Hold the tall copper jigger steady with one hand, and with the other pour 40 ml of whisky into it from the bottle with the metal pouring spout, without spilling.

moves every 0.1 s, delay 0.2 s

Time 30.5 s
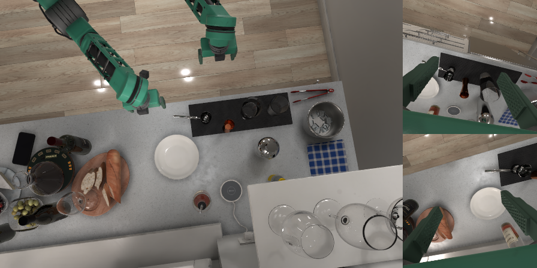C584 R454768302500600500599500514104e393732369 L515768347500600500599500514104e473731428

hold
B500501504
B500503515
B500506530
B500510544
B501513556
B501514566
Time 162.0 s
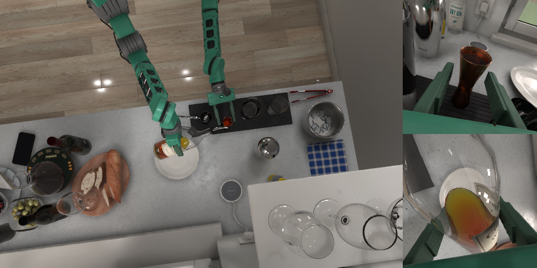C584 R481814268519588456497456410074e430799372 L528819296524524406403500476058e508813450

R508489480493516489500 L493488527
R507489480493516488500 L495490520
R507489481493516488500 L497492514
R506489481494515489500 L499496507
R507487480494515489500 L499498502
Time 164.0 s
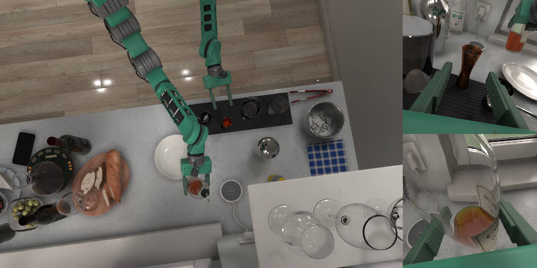C584 R497803221500547412402482491074e446798354 L525813310524524406403500476058e507815462

R509506471495514489500
R506518481497509493500
R503527492498504498500
R500529499 L500500500
R499522501
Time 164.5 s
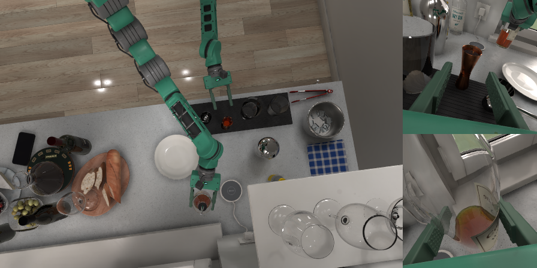C584 R502808208487540409401500514074e455789343 L525813309524524406403500476058e507815462

R500512499500500500500
R501507498
R501503499
hold
hold
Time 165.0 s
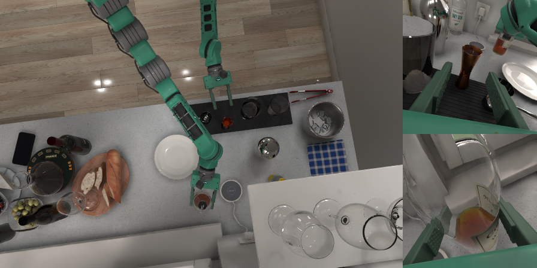C584 R502817208487540409401500514074e455790342 L525813310524524406403500476058e507815462

R500501500500500500530
hold
hold
hold
hold
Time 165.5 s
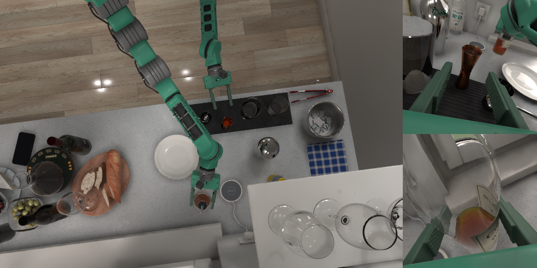C584 R502817208487540409401500514074e455790343 L525813309523524406403500476058e507815462

hold
hold
hold
hold
hold
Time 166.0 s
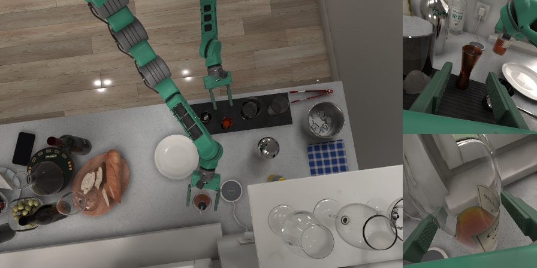C584 R502817208487540409401500514104e455790343 L525813309524524406403500476058e507815462

R500500502
R500498504
R501495510
R503492516
R504491524
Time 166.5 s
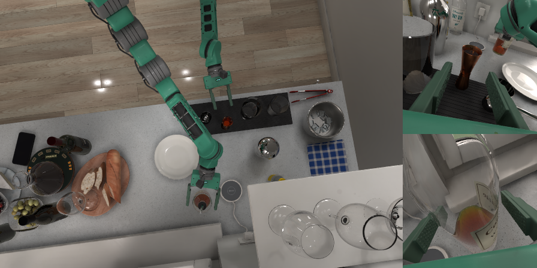C584 R502816210487540409401500514104e455791344 L525813309523524406403500476058e507815462

R504487530
R505484535
R505483537
R505485533
R504488525500501500500
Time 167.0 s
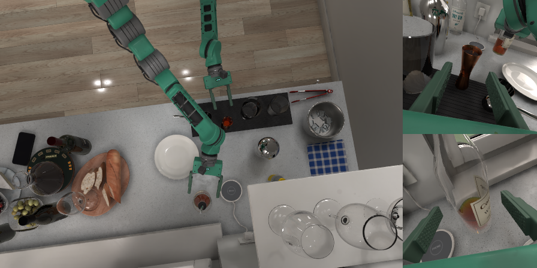C584 R504810223487540409401500514104e453797352 L525813309523524406403500476058e507815462

R503492516
hold
hold
hold
R500500500
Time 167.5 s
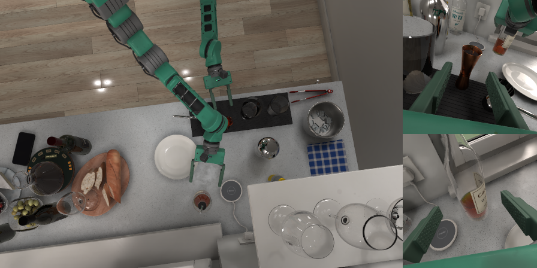C584 R505806233487540409401500515104e451800359 L525813309523524406403500476058e507815462

hold
hold
hold
hold
hold
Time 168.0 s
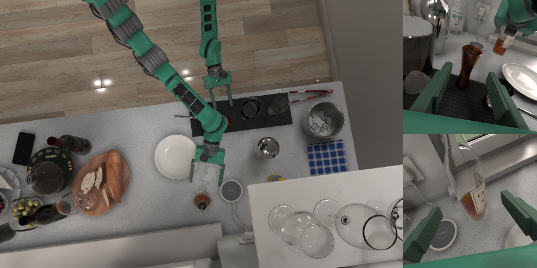C584 R505806233487540409401500515104e451800358 L525813309524524406403500476058e507815462

hold
hold
hold
hold
hold
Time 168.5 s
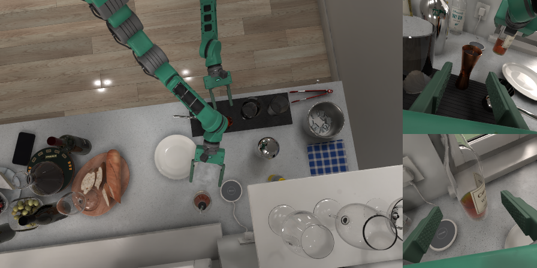C584 R505806233487540409401500515104e451800358 L525813309524524406403500476058e507815462

hold
hold
hold
hold
hold
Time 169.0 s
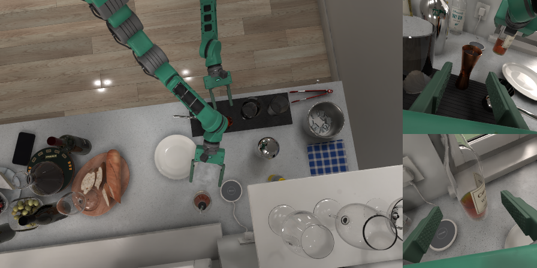C584 R505806233487540409401500515104e451800358 L525813309524524406403500476058e507815462

done
